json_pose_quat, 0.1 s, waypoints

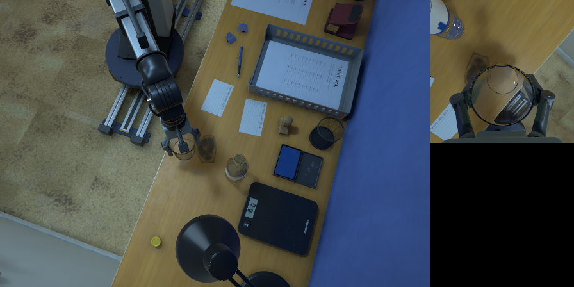R 711 357 847, 29 14 -95, 45 -89 0, 77. Base. Camera 982 476 1783, -30 -3 -95, -8 100 0
{"arm": {"position": [0.711, 0.357, 0.847], "rotation": [0.037, -0.960, -0.227, -0.162], "gripper": 0.077}, "base": [0.000, 0.000, 0.000]}

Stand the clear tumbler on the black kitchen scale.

{"arm": {"position": [0.666, 0.451, 0.851], "gripper": 0.065}}
